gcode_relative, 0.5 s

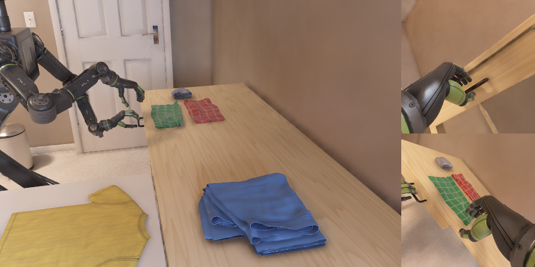R 540 -165 911, 19 8 -98, 89 41 21, 46, tips 15 17 124, 21 77 125, 4 77 126, -13 77 121, -28 80 109. L 549 81 710, 93 0 -38, -38 1 -93, 28, tips 15 -25 124, 21 -68 125, 4 -68 125, -13 -69 122, -28 -71 109. Base. Camera 530 -1704 1423, 19 89 -41, 98 -21 -2

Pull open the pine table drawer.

T1 G91 G1 X0.0 Y0.0 Z0.0 A0.0 B0.0 C0.0 S45.7
T2 G91 G1 X11.9 Y0.3 Z-4.4 A0.0 B0.0 C0.0 S28.0
